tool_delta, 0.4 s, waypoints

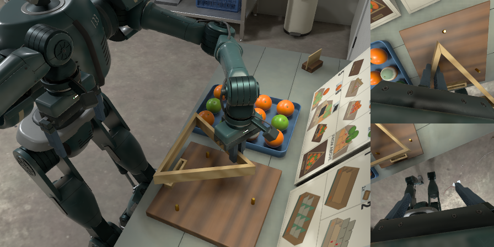R -243 503 512, 0 100 0, -51 0 -86, 110. L 98 667 576, 0 100 0, -82 0 -57, 10. Base. Camera 781, -3 69 72, 100 5 0

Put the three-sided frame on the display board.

R500500500 L531503520500499501490
